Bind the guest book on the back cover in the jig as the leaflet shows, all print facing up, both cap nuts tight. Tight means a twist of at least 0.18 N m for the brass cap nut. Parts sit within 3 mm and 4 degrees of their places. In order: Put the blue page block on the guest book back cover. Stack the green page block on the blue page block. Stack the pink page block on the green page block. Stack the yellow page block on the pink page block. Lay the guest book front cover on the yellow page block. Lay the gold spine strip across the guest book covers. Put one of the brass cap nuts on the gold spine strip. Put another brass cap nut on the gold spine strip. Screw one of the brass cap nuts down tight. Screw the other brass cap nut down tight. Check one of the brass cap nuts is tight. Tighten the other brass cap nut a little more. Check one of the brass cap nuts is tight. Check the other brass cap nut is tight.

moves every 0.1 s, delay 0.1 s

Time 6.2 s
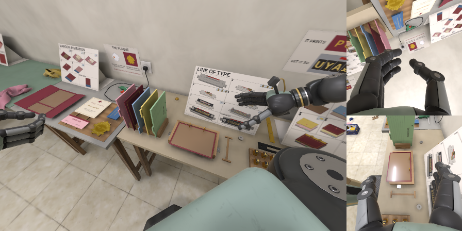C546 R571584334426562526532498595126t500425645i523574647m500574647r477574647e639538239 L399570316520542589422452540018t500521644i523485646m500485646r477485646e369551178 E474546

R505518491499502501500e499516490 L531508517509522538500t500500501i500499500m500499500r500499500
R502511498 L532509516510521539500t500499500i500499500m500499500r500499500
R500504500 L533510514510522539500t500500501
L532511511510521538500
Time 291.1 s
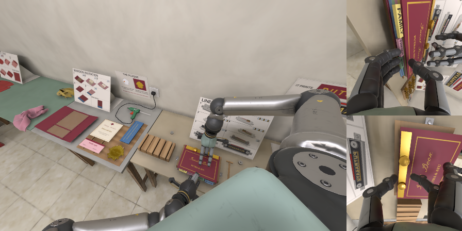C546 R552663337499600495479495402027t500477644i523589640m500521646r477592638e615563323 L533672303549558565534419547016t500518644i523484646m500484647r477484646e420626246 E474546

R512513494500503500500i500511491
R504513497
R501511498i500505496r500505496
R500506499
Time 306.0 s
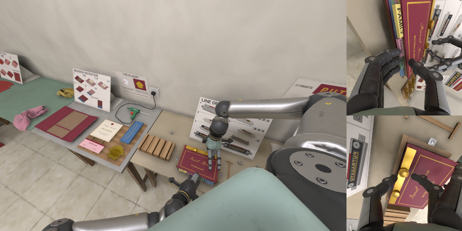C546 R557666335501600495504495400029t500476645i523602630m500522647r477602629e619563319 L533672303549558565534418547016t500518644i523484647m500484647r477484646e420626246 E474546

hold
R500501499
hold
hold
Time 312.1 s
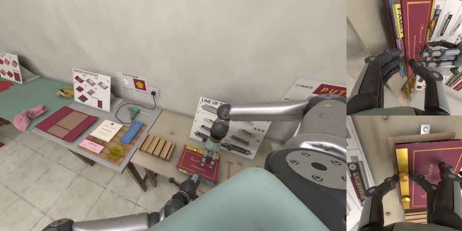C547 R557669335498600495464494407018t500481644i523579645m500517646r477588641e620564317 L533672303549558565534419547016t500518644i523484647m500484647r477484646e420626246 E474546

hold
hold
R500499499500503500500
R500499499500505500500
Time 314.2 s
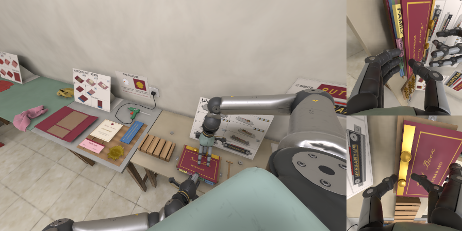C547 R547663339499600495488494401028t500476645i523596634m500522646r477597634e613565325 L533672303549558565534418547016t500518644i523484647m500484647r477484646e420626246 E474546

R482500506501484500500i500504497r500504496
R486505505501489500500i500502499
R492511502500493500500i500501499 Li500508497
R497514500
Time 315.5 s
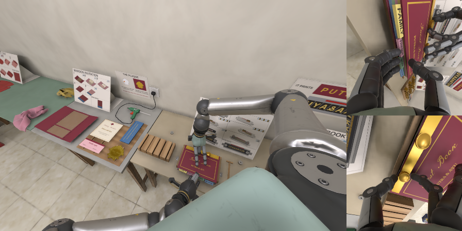C547 R539669343501600495513495401027t500477645i523602629m500522646r477602629e604569331 L534672303549558565534419547016t500518644i523484646m500484647r477484646e420626246 E474546

R499499498500500500500t500501500m500501500
Rt500509497i500499501m500485494r500498502 Li500507498
R500499499500501500500t500519492i500497503m500471486r500496504
Rt500526487i500495505m500462478r500494505
Ri500494505m500463479r500494505
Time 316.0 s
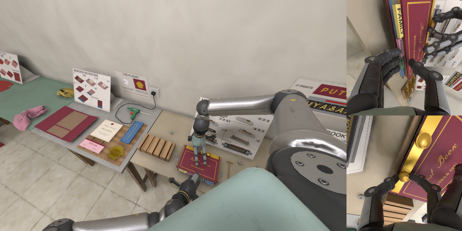C547 R539669342501600495513495401020t500480644i523601630m500517646r477600631e604569331 L534672303549558565534419547016t500518644i523484646m500484647r477484646e420626246 E474546

Rt500525488i500494505r500494505
R499499499500501500500i500494505r500494505
R499498499500503500500i500493505r500493505
R500498499500505500500
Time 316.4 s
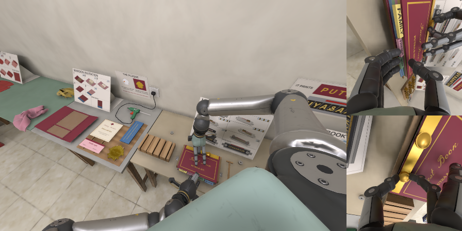C547 R539670343501600495512495401019t500481644i523595635m500517646r477595636e604569331 L534672303549558565534419547016t500518644i523484647m500484647r477484646e420626246 E474546

R500499499500506500500i500494504
R500499499500505500500i500494504r500496503
R500498499500503500500i500494504r500495503
hold
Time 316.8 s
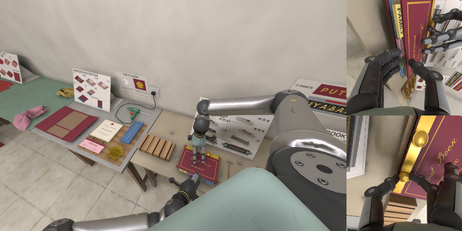C547 R539670343500600495504495400019t500481644i523588640m500517646r477589640e604570331 L534672303549558565534418547016t500518644i523484647m500484647r477484646e420626246 E474546

Ri500499500r500500499
Rr500499500
Rr500498501
Ri500497501r500495503
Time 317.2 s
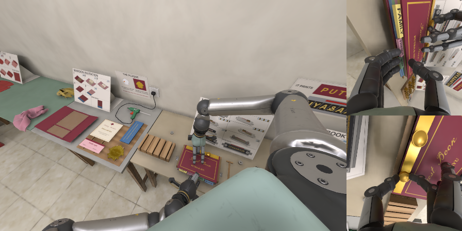C547 R539669343500600495504495400019t500481644i523584643m500517646r477585642e604570331 L534672303549558565534418547016t500518644i523484647m500484647r477484646e420626246 E474546

hold
Ri500495502r500497501
Ri500495502r500499500
hold
Ri500498501r500498501
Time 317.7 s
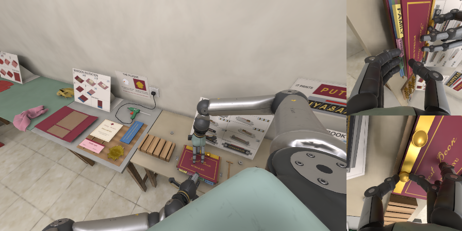C547 R539669343500600495504495400019t500481644i523579644m500517646r477580644e604570331 L534672303549558565534418547016t500518644i523484647m500484647r477484646e420626246 E474546

hold
R500498499501501500500
R500498499501503500500
R500498499500505500500
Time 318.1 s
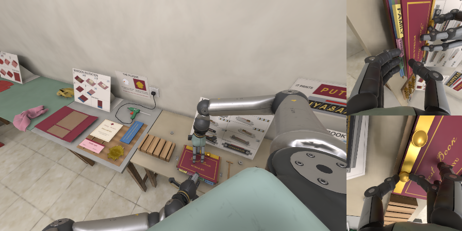C547 R539669343500600495503495400019t500481644i523578645m500517646r477578645e604570331 L534672303549558565534418547016t500518644i523484647m500484647r477484646e420626246 E474546

R500498499500505500500
R500498499500504500500
hold
hold
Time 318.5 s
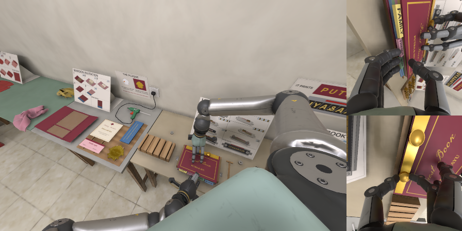C547 R539669343500600495497495400019t500481644i523578645m500517646r477578645e605570330 L534672303549558565534419547016t500518644i523484647m500484647r477484646e420626246 E474546

R499498499500502500500
R499498499500504500500
R500498499500505500500
R500498499501505500500
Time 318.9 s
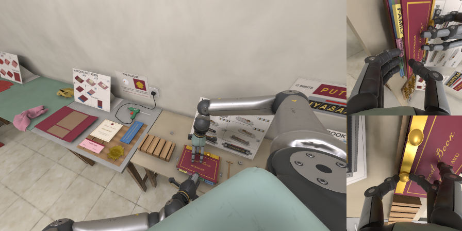C547 R539669343499600495493495400019t500481644i523578645m500517646r477578645e605570330 L533672303549558565534419547016t500518644i523484647m500484647r477484646e420626246 E474546

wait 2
R499498499500501500500t500519492m500471486
Rt500507498m500489497
Rt500499500m500500501
Rm500501500
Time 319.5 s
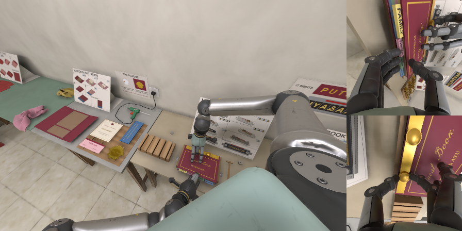C547 R539669343499600495490495401021t500480644i523578645m500519647r477578645e605570330 L533672303549558565534419547016t500518644i523484647m500484647r477484646e420626246 E474546

hold
Rt500499500m500500499
Rt500497500m500502499
Rt500492500i500508496m500507499r500508496
Rt500488500i500516491m500512500r500514492
Rt500487500i500517490m500513500r500515491
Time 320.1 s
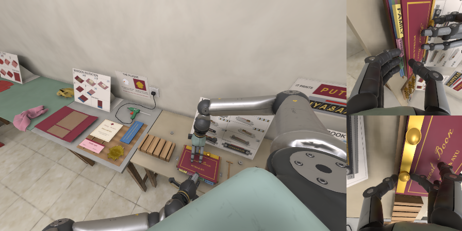C547 R539669343499600495489495401028t500476644i523579645m500522646r477579645e605570330 L534672303549558565534418547016t500518644i523484647m500484647r477484646e420626246 E474546

Rt500487501i500516490m500512501r500513491
Rt500492500i500510492r500512491
Ri500507494r500509493
Rt500498500r500506495
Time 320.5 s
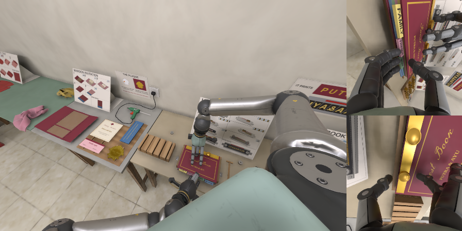C547 R539669343499600495489495401055t500463645i523598633m500536647r477596634e605570330 L534672303549558565534418547016t500518644i523484647m500484647r477484646e420626246 E474546

Ri500503498r500503497
Li500508498
R500497499 L499498499
R500489499 L493495492
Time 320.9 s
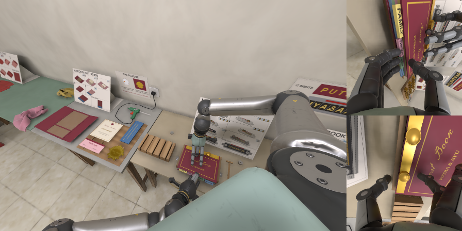C547 R539669343499600495489495401058t500461645i523603629m500537647r477601630e605570330 L534672303549558565534418547016t500518644i523484647m500484647r477484646e420626246 E474546

R500479498e502488501 L486492484
R503468495500503499500e505478501 L478488473501501500500i500504498
R508460491501505499500e510472497 L471486466i500496501
R515459485501509500500e518471489 L470485465i500494501
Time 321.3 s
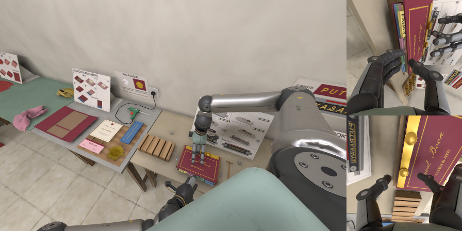C547 R540658341500600496487496401059t500461645i523602629m500537647r477602629e608561329 L526668294549557565535418546016t500518644i523491645m500484647r477484646e410624241 E474546

R521461482502512499500e524474483 L473486467
R522465481502513499500e524481480 L479489473i500497501
R520470482501512499500e521489480 L485493482i500498501
R516477486501509499500e517494484 L492496491
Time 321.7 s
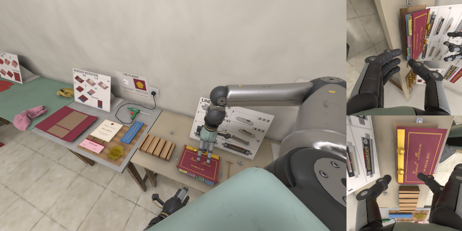C546 R548644336499600499472499404059t500461645i523602629m500537647r477602629e616553323 L516663283549557565535418546016t500518644i523485646m500484647r477484646e403622235 E474546

R510484491500506499500e509492489
R505491495500504500500e504494494
Re501498498
hold
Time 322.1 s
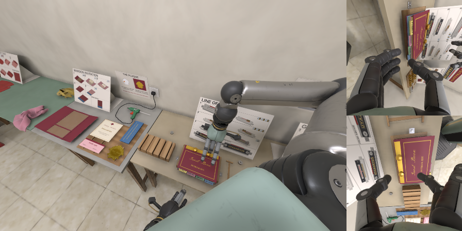C546 R553637332500600500462500408059t500461645i523602629m500537647r477602629e622551317 L514662281549557566535418546016t500518644i523484647m500484647r477484646e402622233 E474546

hold
hold
hold
hold
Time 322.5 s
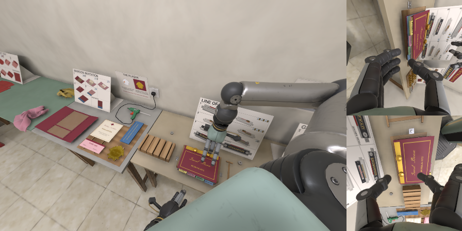C546 R553637331500600500462500408059t500461645i523602629m500537647r477602629e622551317 L514663281549557566535418546016t500518644i523484647m500484647r477484646e402622232 E474546

hold
hold
hold
hold
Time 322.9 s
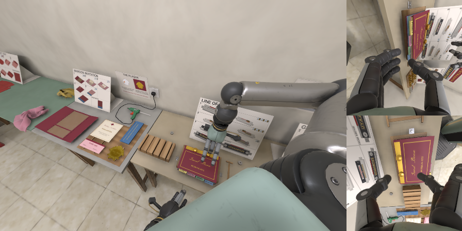C546 R553637332500600500462500408059t500461645i523602629m500537647r477602629e622551317 L514663281549557566535418546016t500518644i523484647m500484647r477484646e402622232 E474546

hold
hold
hold
hold
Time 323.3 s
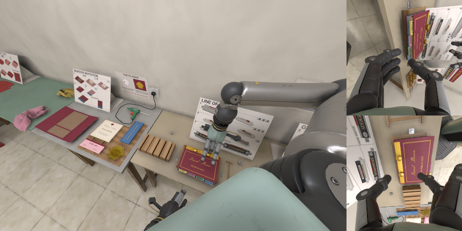C546 R553637332500600500462500408059t500461645i523602629m500537647r477602629e622551317 L514663281549557566535418546016t500518644i523484647m500484647r477484646e402622232 E474546

done
